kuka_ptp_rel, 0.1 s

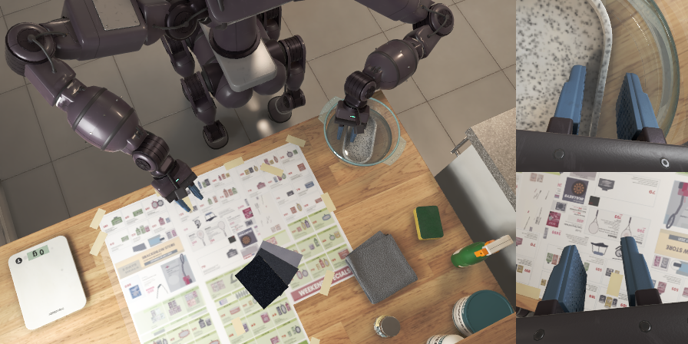R joints 61 117 -41 124 -96 27 26, 662 -389 184, 60 25 -76, 37 -93 0, 34. L joints 67 61 -46 130 -136 75 40, 617 125 32, 40 -28 -87, -59 -80 -1, 30. Torso joints 92. Camera 1030 -385 1361, -29 15 -94, 41 91 2

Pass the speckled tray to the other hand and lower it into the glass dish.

; hold
